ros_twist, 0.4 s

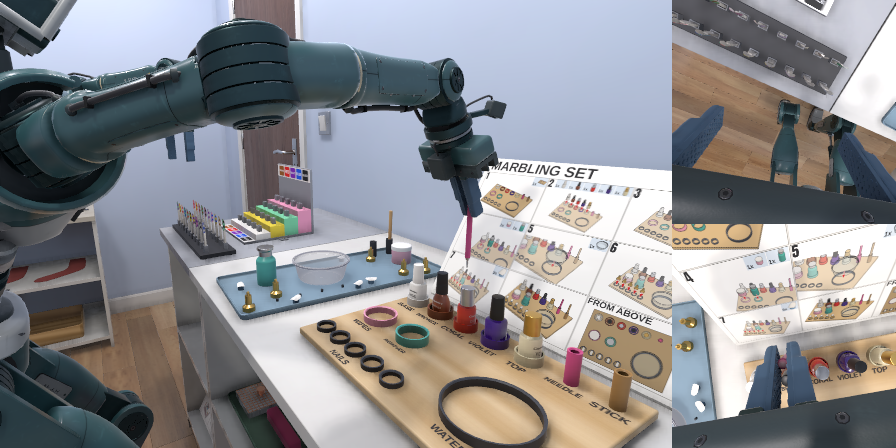R 567 -522 201, 43 -8 -90, -19 -98 0, 7. L 393 223 263, 0 0 -100, 0 -100 0, 110. Base. Camera -37 -863 335, 65 72 -23, 74 -67 -1

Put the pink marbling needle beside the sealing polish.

right_twist: {linear: {x: -0.107, y: -0.260, z: 0.021}, angular: {x: 0.02, y: 0.00, z: -0.22}}
right_gripper: {position: 0.000}
left_twist: {linear: {x: 0.000, y: 0.000, z: 0.000}, angular: {x: 0.00, y: 0.00, z: 0.00}}
left_gripper: {position: 0.110}
cmd_vel: {linear: {x: 0.000, y: 0.000}, angular: {z: 0.000}}
